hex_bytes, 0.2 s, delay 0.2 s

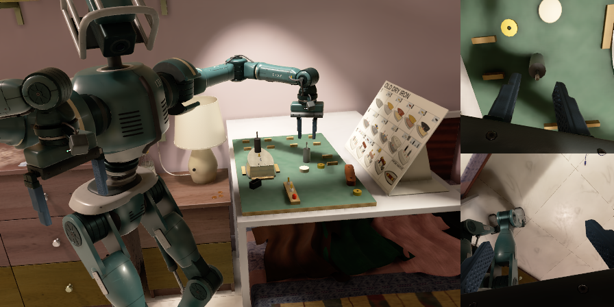R -302 328 616, 0 100 0, -56 0 -83, 110. L 247 483 1320, 0 100 0, -96 0 27, 39. Base. Camera 603, -2 38 93, 100 6 0

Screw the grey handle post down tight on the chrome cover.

8008008008008008000008037FE83C800801674A4B800800800
